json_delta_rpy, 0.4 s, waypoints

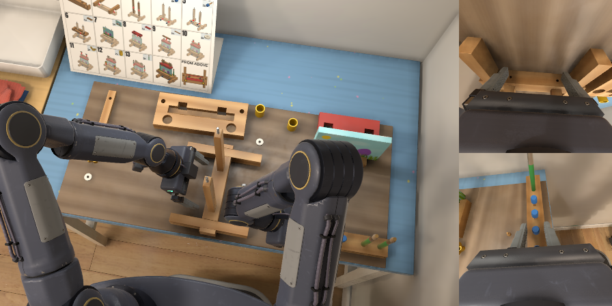R 344 -235 67, 0 -77 -64, -100 0 0, 34. L 425 58 39, -1 -47 -89, 100 -2 0, 110. Base. Camera 110 -91 1166, 34 7 -94, 18 -98 -1

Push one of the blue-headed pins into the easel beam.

{"right": {"position": {"x": -0.1, "y": 0.0, "z": -1.1}, "rotation": {"roll": 0.1, "pitch": -0.1, "yaw": 0.1}, "grip": 0.00}, "left": {"position": {"x": 0.0, "y": 0.0, "z": 0.1}}}
